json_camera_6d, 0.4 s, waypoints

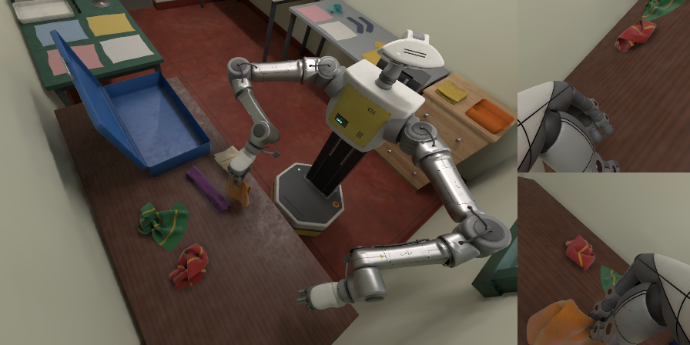R -85 38 955, -22 60 77, -65 50 -57, 0, tips 16 37 135, 26 51 134, 8 55 136, -11 47 60. L 174 424 802, -14 53 84, 96 -13 24, 32, tips 15 -27 134, 26 -74 135, 7 -75 135, -11 -43 72. Base. Camera 1776, 14 -53 -84
{"right": {"position": [-0.085, 0.038, 0.955], "rotation": [0.728, 0.625, -0.282, -0.650, 0.499, -0.573], "gripper": 0.000, "thumb": [0.016, 0.037, 0.135], "index": [0.026, 0.051, 0.134], "middle": [0.008, 0.055, 0.136], "ring": [-0.011, 0.047, 0.060]}, "left": {"position": [0.174, 0.424, 0.802], "rotation": [-0.237, -0.840, 0.488, 0.961, -0.130, 0.243], "gripper": 0.032, "thumb": [0.015, -0.027, 0.134], "index": [0.026, -0.074, 0.135], "middle": [0.007, -0.075, 0.135], "ring": [-0.011, -0.043, 0.072]}, "base": [0.000, 0.000, 0.000]}

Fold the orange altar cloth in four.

{"right": {"position": [-0.111, 0.015, 0.979], "rotation": [0.611, 0.709, -0.352, -0.751, 0.378, -0.542], "gripper": 0.000, "thumb": [0.018, 0.056, 0.130], "index": [0.023, 0.045, 0.132], "middle": [0.006, 0.046, 0.131], "ring": [-0.011, 0.046, 0.060]}, "left": {"position": [0.174, 0.423, 0.802], "rotation": [-0.247, -0.839, 0.485, 0.959, -0.140, 0.246], "gripper": 0.031, "thumb": [0.015, -0.026, 0.134], "index": [0.026, -0.074, 0.135], "middle": [0.007, -0.075, 0.135], "ring": [-0.011, -0.044, 0.071]}, "base": [0.000, 0.000, 0.000]}
